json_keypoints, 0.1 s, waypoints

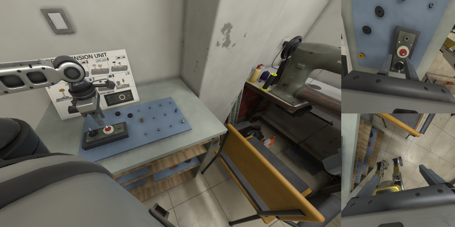R 282 -192 295, 0 0 -100, 0 -100 0, 110. L 241 443 114, 0 0 -100, -62 -78 0, 34. Base. Head 30 45. Camera 111 40 460, 61 35 -71, 50 -87 0
{"right": {"points": [282.3, -191.9, 415.3, 282.2, -126.9, 295.3, 282.2, -256.9, 295.3]}, "left": {"points": [241.6, 442.6, 234.4, 224.7, 421.5, 114.4, 258.0, 463.6, 114.3]}, "base": [0.0, 0.0, 0.000], "head": [0.521, 0.783]}

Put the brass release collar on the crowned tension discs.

{"right": {"points": [282.6, -191.7, 415.3, 282.5, -126.7, 295.3, 282.6, -256.7, 295.3]}, "left": {"points": [262.3, 525.1, 209.3, 246.1, 504.2, 89.2, 279.1, 546.5, 89.4]}, "base": [0.0, 0.1, 0.000], "head": [0.516, 0.783]}
